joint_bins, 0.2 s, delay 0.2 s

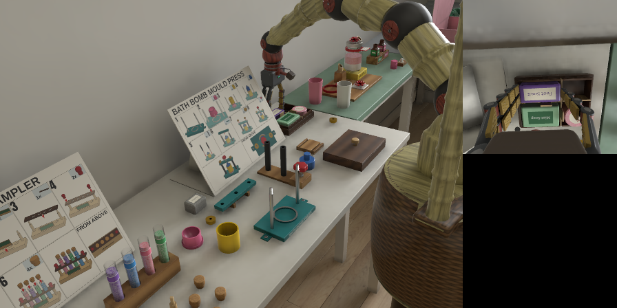R joints 13 55 17 52 0 55 -23, 795 -175 52, 1 0 -100, 17 -99 0, 91. Torso joints 244. Base. Camera -325 990 820, 66 -55 -51, -67 -74 -8

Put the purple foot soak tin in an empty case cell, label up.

128 128 128 128 128 128 128 206 128 128 128 128
